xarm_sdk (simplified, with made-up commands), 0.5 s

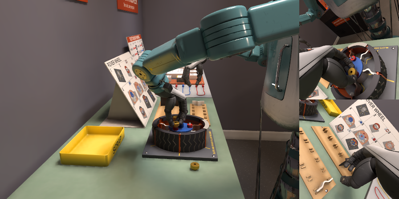R 381 -374 109, 0 0 -100, 94 34 0, 24, tips 15 27 124, 24 66 125, 6 66 125. L 451 79 78, 0 1 -100, 65 76 1, 17, tips 15 -31 123, 24 -64 125, 7 -63 124. Base. Camera 421 888 387, 13 -95 -27, -99 -13 -2
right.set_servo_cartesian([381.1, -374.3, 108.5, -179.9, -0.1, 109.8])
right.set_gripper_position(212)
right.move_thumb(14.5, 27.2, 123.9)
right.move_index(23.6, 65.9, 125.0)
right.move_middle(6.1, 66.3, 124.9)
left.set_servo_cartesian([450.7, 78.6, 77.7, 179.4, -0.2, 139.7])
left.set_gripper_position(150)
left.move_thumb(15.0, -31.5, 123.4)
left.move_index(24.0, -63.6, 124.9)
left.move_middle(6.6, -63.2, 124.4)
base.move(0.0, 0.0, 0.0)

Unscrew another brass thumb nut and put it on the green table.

right.set_servo_cartesian([381.0, -374.4, 108.4, -179.9, 0.0, 109.8])
right.set_gripper_position(213)
right.move_thumb(14.6, 27.0, 124.0)
right.move_index(23.6, 66.2, 125.0)
right.move_middle(6.1, 66.2, 124.8)
left.set_servo_cartesian([450.0, 78.1, 78.0, 179.7, 0.0, 187.5])
left.set_gripper_position(17)
left.move_thumb(17.1, -48.5, 118.1)
left.move_index(22.5, -55.1, 122.6)
left.move_middle(6.2, -56.9, 121.8)
base.move(0.1, 0.0, 0.0)
